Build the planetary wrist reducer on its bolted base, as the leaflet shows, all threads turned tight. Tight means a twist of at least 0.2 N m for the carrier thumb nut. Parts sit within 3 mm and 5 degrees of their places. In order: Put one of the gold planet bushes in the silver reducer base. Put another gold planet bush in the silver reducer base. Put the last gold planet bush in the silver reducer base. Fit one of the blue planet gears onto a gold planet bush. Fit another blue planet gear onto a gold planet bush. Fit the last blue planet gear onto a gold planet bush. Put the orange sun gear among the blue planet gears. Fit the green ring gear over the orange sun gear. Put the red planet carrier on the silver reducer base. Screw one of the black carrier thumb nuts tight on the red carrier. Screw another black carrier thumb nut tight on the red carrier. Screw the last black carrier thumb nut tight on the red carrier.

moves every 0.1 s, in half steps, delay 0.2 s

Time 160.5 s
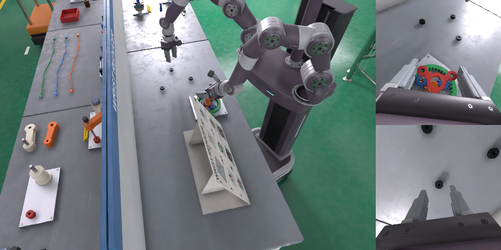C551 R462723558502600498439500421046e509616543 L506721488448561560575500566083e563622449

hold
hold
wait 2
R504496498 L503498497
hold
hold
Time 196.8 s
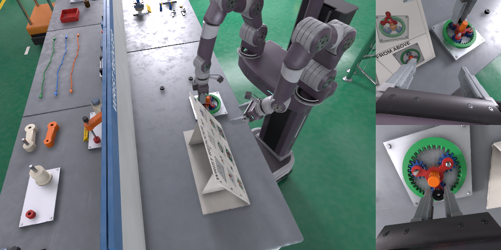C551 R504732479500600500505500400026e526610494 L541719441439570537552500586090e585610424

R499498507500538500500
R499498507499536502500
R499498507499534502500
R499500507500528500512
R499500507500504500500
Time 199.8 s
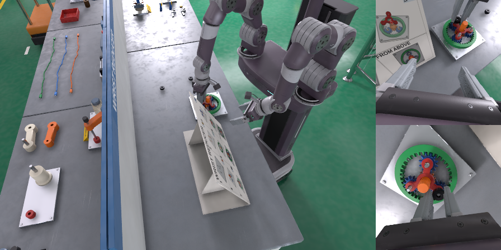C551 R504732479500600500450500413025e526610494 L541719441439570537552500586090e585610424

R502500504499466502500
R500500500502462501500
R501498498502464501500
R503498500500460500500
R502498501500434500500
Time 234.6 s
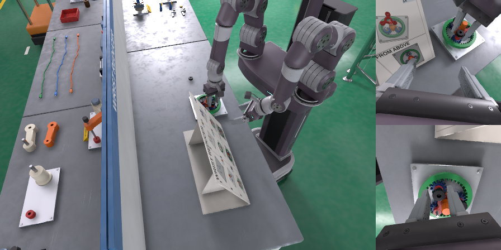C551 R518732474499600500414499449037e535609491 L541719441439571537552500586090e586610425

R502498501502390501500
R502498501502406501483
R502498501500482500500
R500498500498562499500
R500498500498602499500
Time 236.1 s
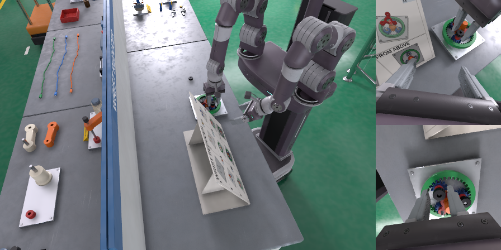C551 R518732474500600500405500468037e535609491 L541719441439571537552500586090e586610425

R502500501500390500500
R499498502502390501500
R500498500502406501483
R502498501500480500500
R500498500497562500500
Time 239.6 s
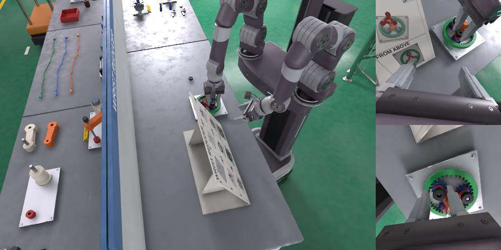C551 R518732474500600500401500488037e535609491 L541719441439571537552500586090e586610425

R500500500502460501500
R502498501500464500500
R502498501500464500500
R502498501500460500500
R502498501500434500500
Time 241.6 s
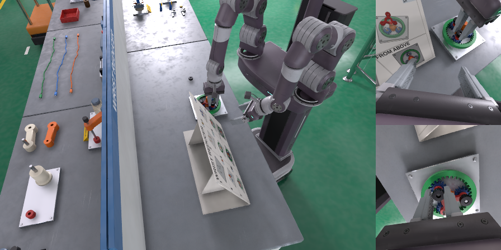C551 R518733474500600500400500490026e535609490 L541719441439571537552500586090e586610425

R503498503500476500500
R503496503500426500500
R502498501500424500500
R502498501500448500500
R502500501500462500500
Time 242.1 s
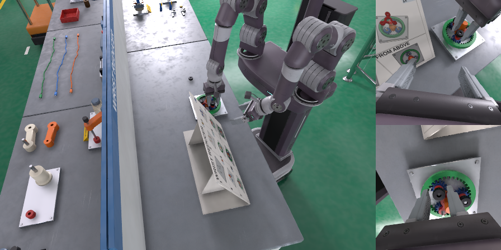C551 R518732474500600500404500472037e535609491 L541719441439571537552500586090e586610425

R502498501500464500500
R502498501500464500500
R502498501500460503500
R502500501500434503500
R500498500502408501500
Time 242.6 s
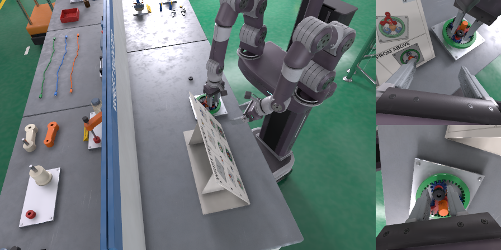C551 R518732474500600500421500439037e535609491 L541719441439571537552500586090e586610425

R500498500503396500500
R502498501500404500483
R502500501500480500500
R500498500500562500500
R500500500498602499500
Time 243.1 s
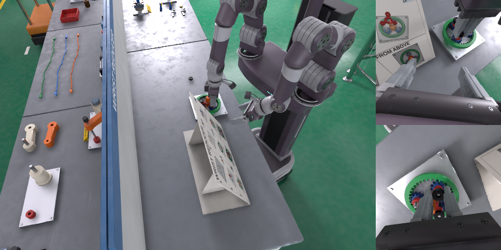C551 R518732474500600500486500401026e535609491 L541719441439571537552500586090e586610425

R500498500498610499500
R502498501498610499490
R502498501497610500500
R502498501497610500500
R503498503500594500511
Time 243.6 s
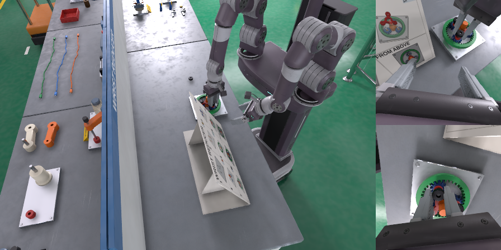C551 R518733474500600500412500452026e535609490 L541719441439571537552500586090e586610425

R503498503500520500500
R502498501499438502500
R500500500500400503500
R502500501502390501500
R502498501502390501500
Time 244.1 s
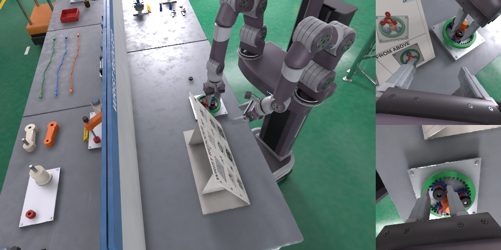C551 R518732474500600500405500468037e535609491 L541719441439571537552500586090e586610425

R502498501502390501500
R502498501502392501500
R502498501500406500483
R502500501500480500500
R502500501500560500500
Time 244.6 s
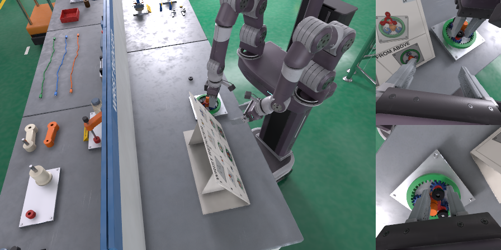C551 R518732474499600500476500403037e535609490 L541719441439571537552500586090e586610425

R500500500498602499500
R500500500498612499500
R500500500498612499492
R502500501498610499500
R502500501498608499500
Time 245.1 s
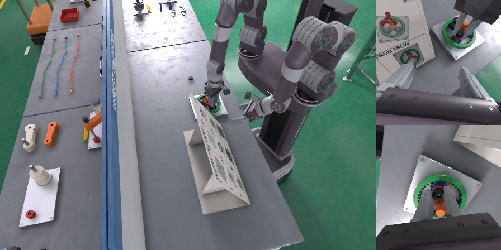C551 R518732474500600500423500436025e535609490 L541719441439570537552500586090e586610425

R503500503498594499512
R503500503500520500500
R502498501500440500500
R502498501500398500500
R502498501502390501500
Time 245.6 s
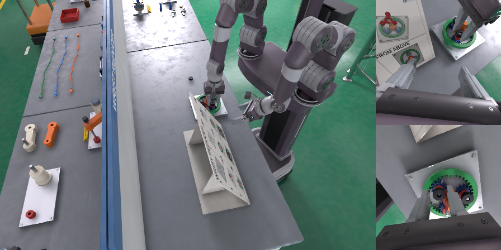C551 R518733474500600500401500487037e535609490 L541719441439571537552500586090e586610425

R502498501502390501500
R502498501502392501500
R502500501500398500500
R502500501500412500500
R502498501500446500500
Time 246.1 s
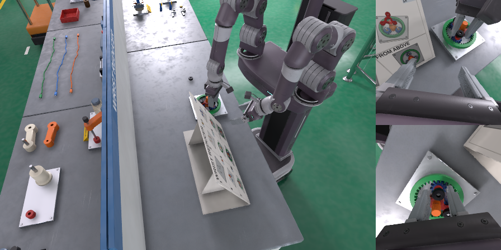C551 R518732474499600500457500410037e535609490 L541719441439571537552500586090e586610425

hold
hold
hold
R500500500500542500483
R500500500500586500500
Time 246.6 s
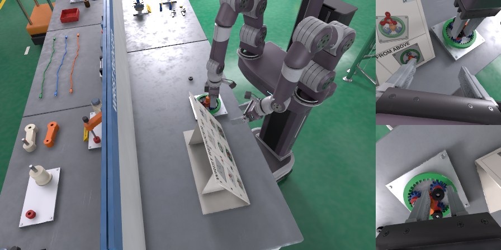C551 R518732474500600500489500401037e535609490 L541719441439571537552500586090e586610425

R502498501498604499500
R500498500497604500500
R502498501497604500500
R502498501498604499500
R502498501498604499490
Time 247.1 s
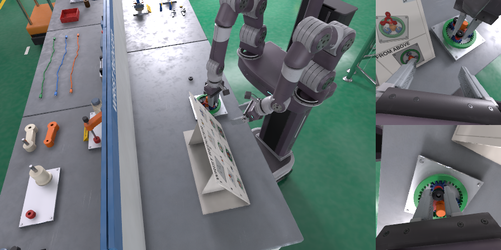C551 R518733474500600500422500438026e535609490 L541719441439571537552500586090e586610425

R503498503500594500511
R503498503500548500500
R503498503500494500500
R502500501500468500500
R502500501500464500500
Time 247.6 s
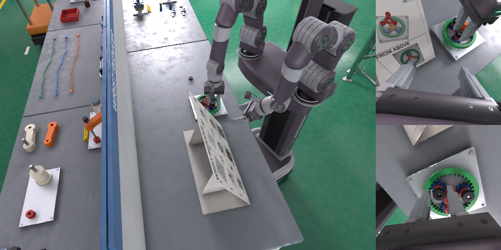C551 R518733474500600500400500502037e535609490 L541719441439571537552500586090e586610425

R500498500500464500500
R500498500500458500500
R502498501502432501500
R502498501502406501500
R502498501500394500500
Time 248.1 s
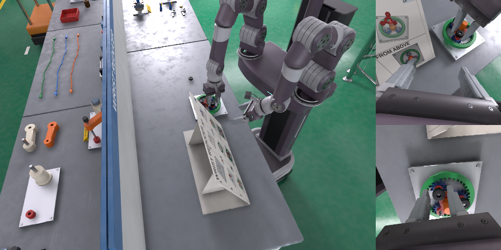C551 R518733474500600500406500465037e535609490 L541719441439571537552500586090e586610425

R502500501500392500500
R502500501502392501500
R502498501502406501483
R502498501500480500500
R502498501498562499500
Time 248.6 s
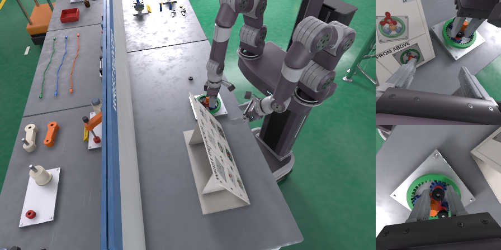C551 R518733474500600500476500403037e535609490 L541719441439571537552500586090e586610425

R500498500497600500500
R500498500497610500500
R500498500497610500492
R502498501498610499500
R502498501498608499500
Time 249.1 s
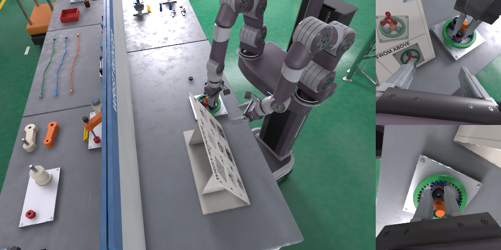C551 R518733474500600500423500436025e535609490 L541719441439570537552500586090e586610425

R503498503498600499512
R503498503500550500500
R503498503500496500500
R502498501500468500500
R502500501500462500500
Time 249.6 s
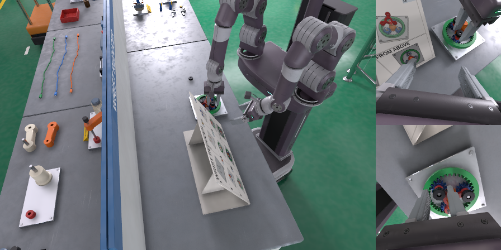C551 R518733474500600500400500502037e535609490 L541719441439571537552500586090e586610425

R500500500499464502500
R502498501499458502500
R502498501502434501500
R502498501502406501500
R500498500502394501500
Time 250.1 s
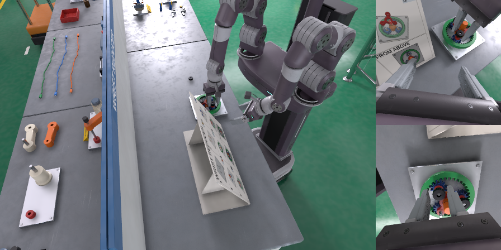C551 R518733474500600500406499465037e535609490 L541719441439571537552500586090e586610425

R502498501502392501500
R502500501502390501500
R502500501500406500483
R502498501500480500500
R502498501500562500500
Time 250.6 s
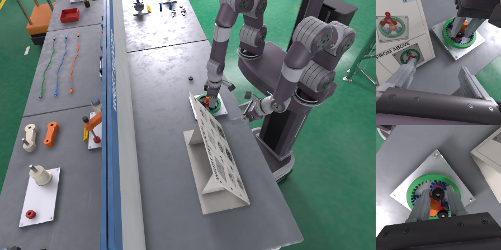C551 R518733474499600500476500403037e535609490 L541719441439571537552500586090e586610425

R500498500498602499500
R500498500498610499500
R500498500498610499500
R502498501498610499490
R502498501498608499500e506500505
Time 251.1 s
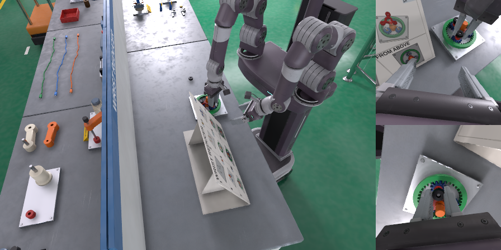C551 R518733474500600500424500436026e534609490 L541719441439571537552500586090e586610425

R503498503500596500511
R503498503500520500500
R502498501500444500500
R502498501500428500500
R502498501500448500500
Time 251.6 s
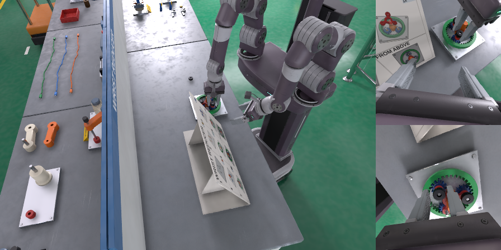C551 R518733474500600500401500487037e535609491 L541719441439571537552500586090e587610425

R502498501502460501500
R502498501502464501500
R502498501500464500500
R502500501500460500500
R502500501500434500500
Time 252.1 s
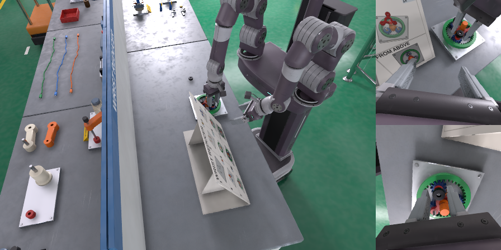C551 R518732474500600500417500444037e535609491 L541719441439571537552500586090e587610425

R502498501500406500500
R502498501502394501500
R502500501502406501483
R500500500500480500500
R500498500498562499500
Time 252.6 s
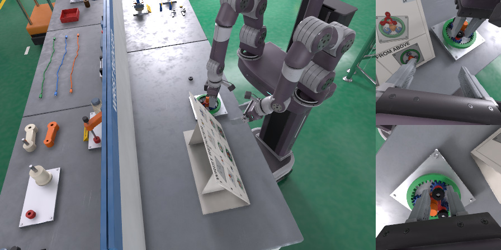C551 R518733474500600500476500403037e535609491 L541719441439571537552500586090e587610425

R500498500497604500500
R500498500497610500500
R500498500498610499500
R502498501498610499490
R502498501500610500500
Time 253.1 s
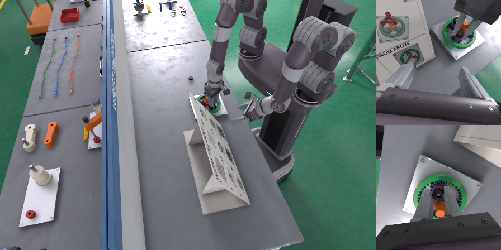C551 R518733474500600500424500435026e535609491 L541719441439571537552500586090e587610425

R503498503500596500511
R503498503500520500500
R503498503499444502500
R502498501500428500500
R502498501502446501500
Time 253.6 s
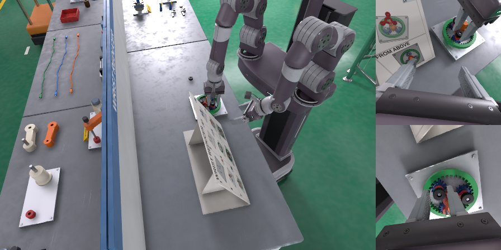C551 R518733474500600500401500487037e535609491 L541719441439571537552500586090e587610425

R500498500502460501500
R502500501500464500500
R502500501500464500500
R502498501500460500500
R502498501500434500500
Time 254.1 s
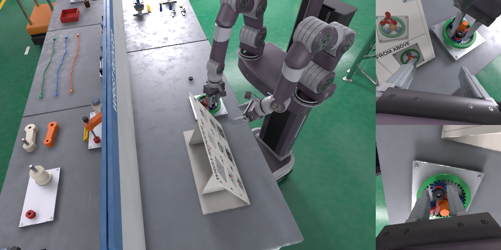C551 R518733474500600500417500444037e535609491 L541719441439571537552500586090e587610425

R502498501502408501500
R502498501502402501500
R502498501502412501500
R502500501500446500500
R502500501500480500500
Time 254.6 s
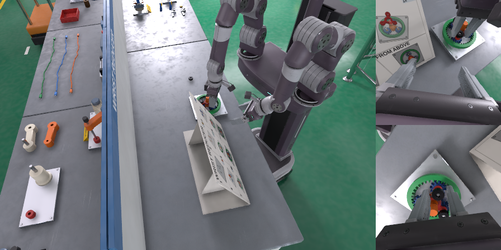C551 R518732474499600500473500404037e535609491 L541719441439571537552500586090e587610425

hold
hold
R500498500500544500483
R500498500498586499500
R500498500497604500500
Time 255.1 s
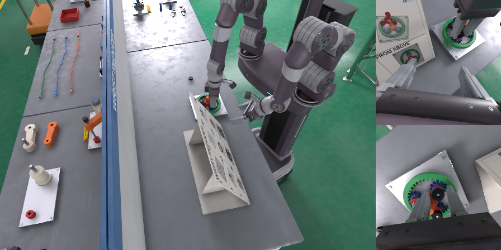C551 R518733474499600500485500401034e535609491 L541719441439571537552500586090e587610425

R500498500497606500500
R500498500498604499492
R500498503498604499500
R500498503500606500500
R503498503500590500512
